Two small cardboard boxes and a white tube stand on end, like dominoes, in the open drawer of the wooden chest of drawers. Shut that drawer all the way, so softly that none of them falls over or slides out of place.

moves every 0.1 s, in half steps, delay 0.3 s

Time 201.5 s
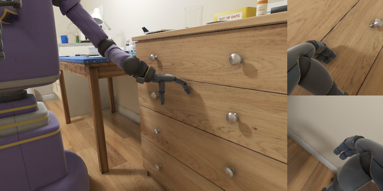C514 R423498352500600500555500417082t517489604i526592607m507592607e341443339 L527547425537593502407537496083t517511604i526408607m507408607e455496490

L506496509
L498496503
L485496494
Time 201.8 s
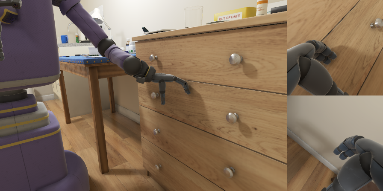C514 R423498352500600500555500417082t517489604i526592607m507592607e341443339 L528546425537593502407537496083t517511604i526409607m507409607e455496490

L465492481
L446490466m500495498
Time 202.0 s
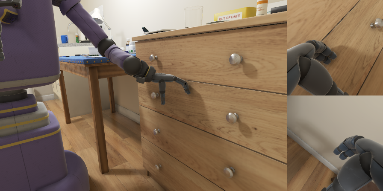C514 R423498352500600500555500417082t517489604i526592607m507592607e341443339 L527547425537593502407537495083t517511604i526407606m507407606e455496490

L438486460m500503501
R497498501 L438480460m500505502
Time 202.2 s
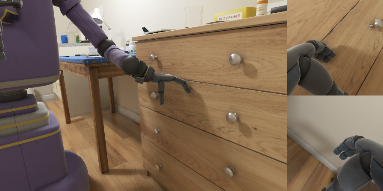C514 R423498352500600500556500417082t517489604i526592607m507592607e341443339 L524546423537593502407537495083t517511604i526402605m507402605e454497489

L439476461m500505501e484510477
L444474462e488508475
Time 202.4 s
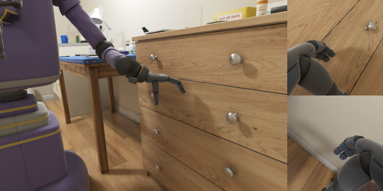C514 R423498352500600500555500417082t517489604i526592607m507592607e341443339 L518545419537593502407537494083t517511604i526403605m507403605e451499487

L454476471
L469482482
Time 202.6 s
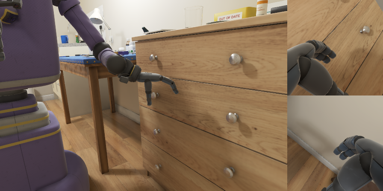C514 R423498352500600500555500417082t517489604i526592607m507592607e341443339 L511542414537593502407537494083t517511604i526407606m507407606e449501485

L484490492
L494494498
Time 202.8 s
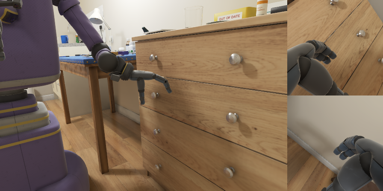C514 R423498352500600500555500417082t517489604i526592607m507592607e341443339 L506540411537593502407537494083t517511604i526408606m507408606e448502483

hold
hold
